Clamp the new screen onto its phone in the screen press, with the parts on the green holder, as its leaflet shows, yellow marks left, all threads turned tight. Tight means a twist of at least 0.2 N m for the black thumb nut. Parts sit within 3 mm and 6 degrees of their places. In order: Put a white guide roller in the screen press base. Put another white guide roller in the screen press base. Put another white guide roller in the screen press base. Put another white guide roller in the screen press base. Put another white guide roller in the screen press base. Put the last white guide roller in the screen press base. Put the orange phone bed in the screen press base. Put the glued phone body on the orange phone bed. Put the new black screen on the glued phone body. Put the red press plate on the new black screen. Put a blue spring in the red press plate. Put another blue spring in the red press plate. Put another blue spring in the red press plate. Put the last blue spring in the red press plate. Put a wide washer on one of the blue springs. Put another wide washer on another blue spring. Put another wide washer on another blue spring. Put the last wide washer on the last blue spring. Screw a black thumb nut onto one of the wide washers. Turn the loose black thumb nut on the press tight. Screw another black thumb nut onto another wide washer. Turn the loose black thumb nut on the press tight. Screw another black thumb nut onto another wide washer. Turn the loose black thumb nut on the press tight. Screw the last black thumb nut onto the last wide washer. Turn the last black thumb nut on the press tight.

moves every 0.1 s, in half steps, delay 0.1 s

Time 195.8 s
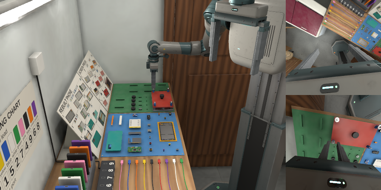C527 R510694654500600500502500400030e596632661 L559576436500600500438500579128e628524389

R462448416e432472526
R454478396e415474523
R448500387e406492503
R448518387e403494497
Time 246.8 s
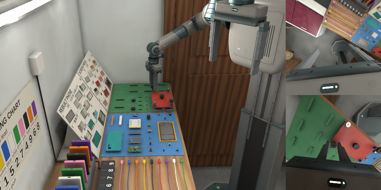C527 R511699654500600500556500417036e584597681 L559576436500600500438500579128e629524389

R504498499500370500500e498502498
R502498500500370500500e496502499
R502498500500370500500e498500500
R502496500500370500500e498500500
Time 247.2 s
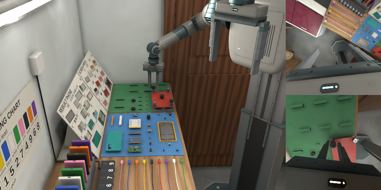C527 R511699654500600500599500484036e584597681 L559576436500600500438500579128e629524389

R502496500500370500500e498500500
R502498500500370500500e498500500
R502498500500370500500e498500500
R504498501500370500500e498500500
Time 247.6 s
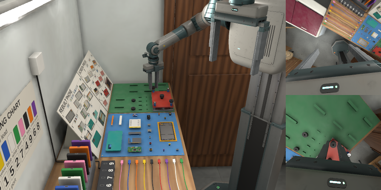C527 R511699654500600500580500560036e584597681 L559576436500600500438500579128e629524389

R504498501500370500500e498500500
R502498500500378500500e498500500
R502498500500416500500
R502498500500466500486
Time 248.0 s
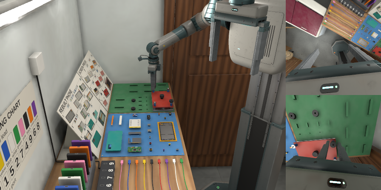C527 R511699654501600500515500599036e584597681 L559576436500600500438500579128e629524389

R502498500500532500500e517524492
R502498502500586500500
R502498502500618500500
R502498502500628500495e534572468
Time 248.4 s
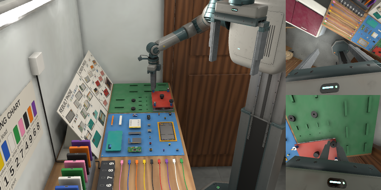C527 R511699654501600499537500593026e586601680 L559576436500600500438500579128e629524389

R502498502500630502500
R502498502502630502500e531580458
R502498502500630500500
R502498502500630500500
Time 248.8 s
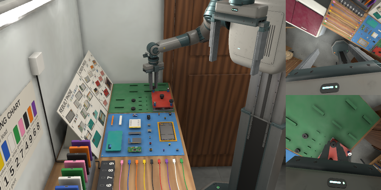C527 R511699654500600500592500538026e592614674 L559576436500600500438500579128e629524389

R502498502500630500500e519580447
R502498502500630500500
R503498503500630500500e512582434
R503498503500630502500
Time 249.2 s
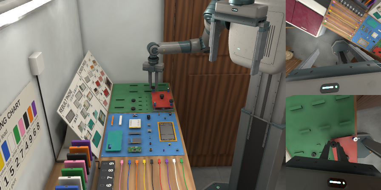C527 R511699654500600499591499459026e595628665 L559576436500600500438500579128e629524389

R505498503502630500500e500580426
R504498501502630500500
R504498501500630500500e485576417
R502498502500630500500
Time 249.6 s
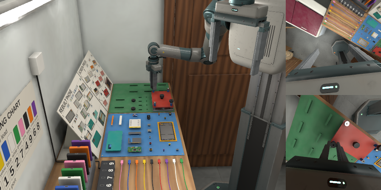C527 R511699654500600500533500406026e595642652 L559576436500600500438500579128e629524389

R502498502500626500500e481552435
R502498502500622500500e488528464
R502498502500618500500e495510489
R502498502500618500500e501498504
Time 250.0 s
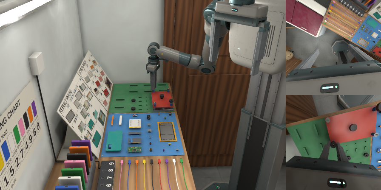C527 R511699654500600500457500410026e592652640 L559576436500600500438500579128e629524389

R502498502500618500500e502494508
R502498502502618500500e499496506
R503498503502618500500e498500502
R503500503500620500500e498502498
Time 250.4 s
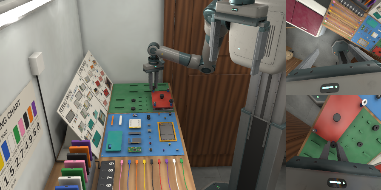C527 R511699654500600500407500462026e592651640 L559576436500600500438500579128e629524389

R505500503500622500500e498500498
R505500503500624500500e499494506
R505500503502624500500e500494508
R505500503500622500500e499496506
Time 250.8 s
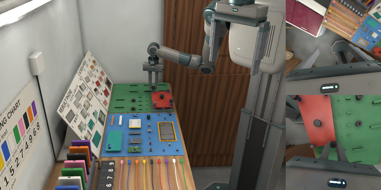C527 R511699654500600500407500537026e592652640 L559576436500600500438500579128e629524389

R505500503500624500500e490512482
R505500503500626498500
R504500499500618498500
R500500498500580500500
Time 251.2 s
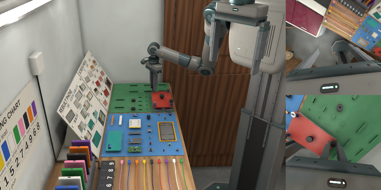C527 R511699655500600500459500591025e591654637 L559576436500600500438500579128e629524389

R500500500
hold
R500500500500500500500
hold
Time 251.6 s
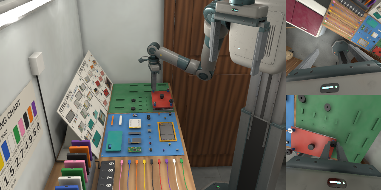C527 R511699654501600500484500599025e588658630 L559576436500600500438500579128e628524389

hold
R500498500500454500510
R498498500500410500500
R500498502500378500500
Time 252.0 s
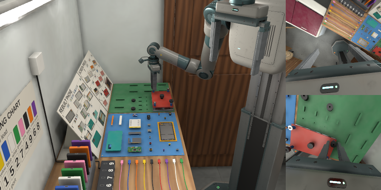C527 R511699654501600500470500595035e589657632 L559576436500600500438500579128e629524389

R504500501498370500500
R504498501498370502500
R504498499498370502500
R502496498498370502500
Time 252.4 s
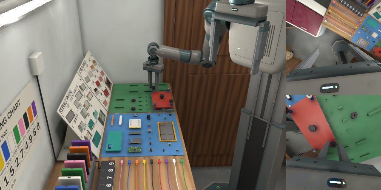C527 R511699655501600501411500545035e594645648 L559576436500600500438500579128e629524389

R502498498498370500500e504426571
R502498498498370500500
R502498500500370500500
R502498500500370500500
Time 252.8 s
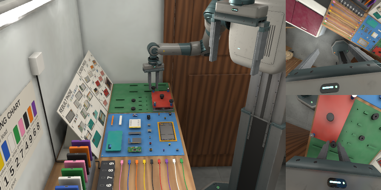C527 R511699654500600501406501466035e595632661 L559576436500600500438500579128e628524389

R504496499498370500500
R504496499498372500500
R504498499498372500500
R502498500498372500500
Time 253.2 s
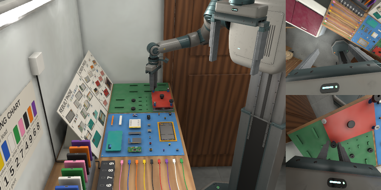C527 R511699654500600501460501409035e593617672 L559576436500600500438500579128e628524389

R502498500498370500500
R502496500498370500500
R502496500498370500500
R502498500500370500500e475454518
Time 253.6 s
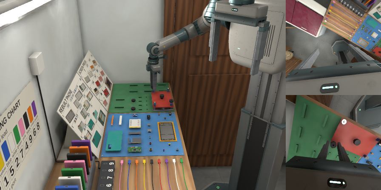C527 R511699654500600500538500408035e587603679 L559576436500600500438500579128e628524389

R504498499500370500500e490478509
R504498499498372500500e498496502
R502496500498372500500e500500500
R502498500500370500500e498500500
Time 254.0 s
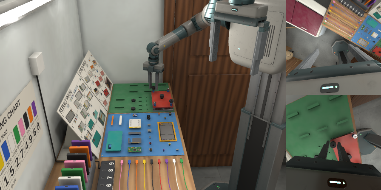C527 R511699654500600499596500473035e584597681 L559576436500600500438500579128e629524389

R502498500500370500500e498500500
R504498499500370500500e498500500
R502498502500370500500e498500500
R502498502500370500500e498500500
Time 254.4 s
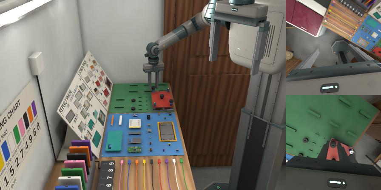C527 R511699654500600499590500543035e584597681 L559576436500600500438500579128e629524389

R502498502500370500500e498500500
R504498499500370500500e498498500
R504498499500378500500e498498500
R502498500500416500500
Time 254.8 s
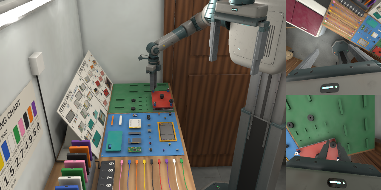C527 R511699654501600500532500595035e584597681 L559576436500600500438500579128e629524389

R502498500500466500487
R502498500500532500500e514528491
R502498502500586500500
R502498502500618502500
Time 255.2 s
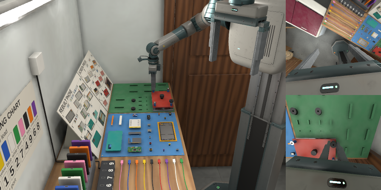C527 R511699654501600500519500598026e584598681 L559576436500600500438500579128e629524389

R502498502500628502495e536572467
R502498502500630500500
R502498502500630500500e530578458
R502498502500630500500
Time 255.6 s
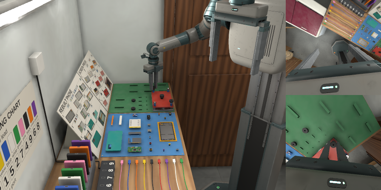C527 R511699654501600499583500555026e590610676 L559576436500600500438500579128e629524389

R502498502500630500500e524580452
R502498502500630500500
R502498502500630502500e515582441
R502498502502630502500
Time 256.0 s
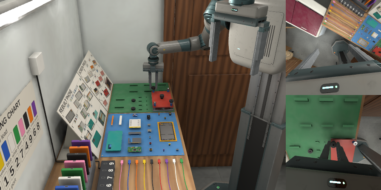C527 R511699654500600499598499478026e595624667 L559576436500600500438500579128e629524389

R502498502502630500500e504582429
R502498502500630500500
R502498502500630502500e494578419
R502498502500628502500
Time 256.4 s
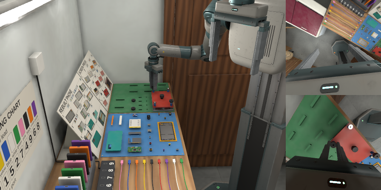C527 R511699654500600500551500414026e596638655 L559576436500600500438500579128e629524389

R502500502500628500500e480572414
R504500501500626500500e481552437
R504500501500622500500e488528464
R504500501500618500500e495510487
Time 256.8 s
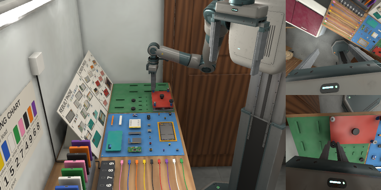C527 R511699654500600500474500403026e593651641 L559576436500600500438500579128e629524389

R504500501500618500500e497502495
R504500501500618500500e499496506
R504500501500618500500e500494508
R504500501500618500500e499496506
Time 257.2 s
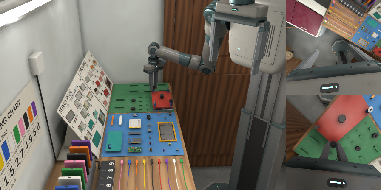C527 R511699654500600500411500454026e593652640 L559576436500600500438500579128e629524389

R504500501500620500500e496500501
R504500501500622498500e496500499
R504500501500622498500e496502499
R504500501500624498500e499496506
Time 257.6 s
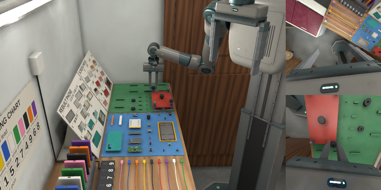C527 R511699654500600500402500518026e592652640 L559576436500600500438500579128e629524389

R504500501500624498500e500494508
R504500501500624498500e493508487
R504500501500624500500
R504500501500618500500
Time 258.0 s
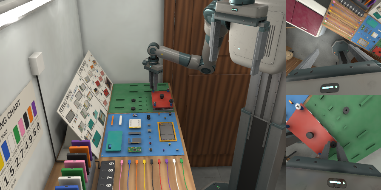C527 R511699654500600500442500582026e592652640 L559576436500600500438500579128e629524389

R504500501500580498500
hold
R504500501500510500500
hold
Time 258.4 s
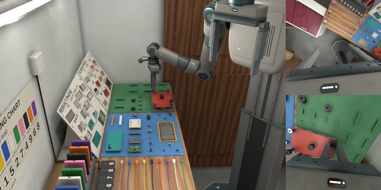C527 R511699654500600500483500599026e588658631 L559576436500600500438500579128e629524389

hold
R504500501500452500510
R504500501500406500500
R502498502500374500500
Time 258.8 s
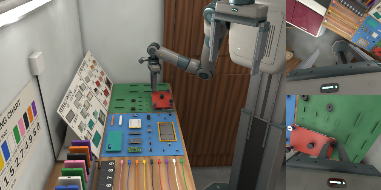C527 R511700654500600500470500595036e589657632 L559576436500600500438500579128e629524389

R502498500500366500500
R500498498500364500500
R502498498498364500500
R502498498498366500500
